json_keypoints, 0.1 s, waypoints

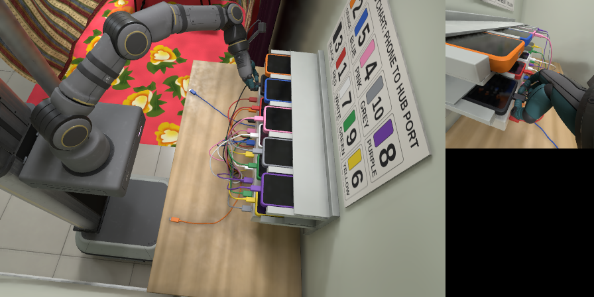R 540 266 153, 58 -6 -81, -9 -100 2, 6, tips 12 26 89, 15 51 92, 5 38 53. Base. Camera 459 -324 832, -1 46 -89, 99 10 4
{"arm": {"points": [469.9, 273.8, 250.3, 541.2, 279.1, 153.0, 538.8, 253.2, 153.4], "thumb": [11.5, 26.0, 88.8], "index": [15.0, 51.4, 92.5], "middle": [5.5, 37.8, 52.6]}, "base": [0.0, 0.0, 0.000]}

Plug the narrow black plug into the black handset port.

{"arm": {"points": [461.1, 274.2, 261.6, 532.8, 282.9, 164.3, 530.0, 250.2, 164.9], "thumb": [12.5, 22.0, 89.8], "index": [14.0, 57.1, 91.4], "middle": [5.5, 37.8, 57.6]}, "base": [0.6, 0.3, 0.000]}
